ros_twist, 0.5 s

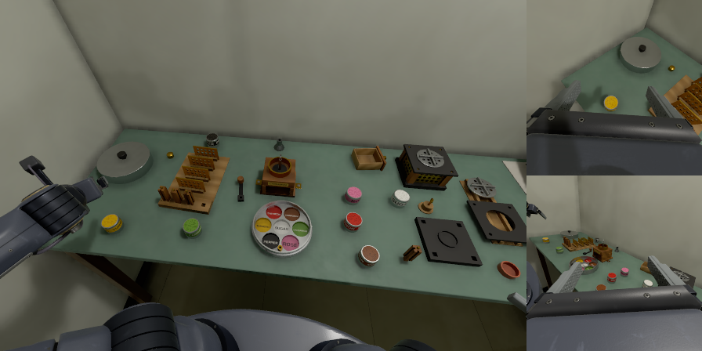R 237 -423 309, 74 67 -7, 67 -71 21, 110. L 350 510 233, 56 56 -61, 71 -71 0, 110. Base. Head 7 49. Camera 47 9 720, 65 8 -76, 12 -99 0

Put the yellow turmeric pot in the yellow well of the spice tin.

right_twist: {linear: {x: 0.000, y: 0.000, z: 0.000}, angular: {x: 0.00, y: 0.00, z: 0.00}}
right_gripper: {position: 0.110}
left_twist: {linear: {x: 0.002, y: 0.002, z: -0.157}, angular: {x: 0.00, y: 0.00, z: 0.00}}
left_gripper: {position: 0.072}
cmd_vel: {linear: {x: 0.000, y: 0.000}, angular: {z: 0.000}}
head: {pan: 0.00, tilt: 0.00}
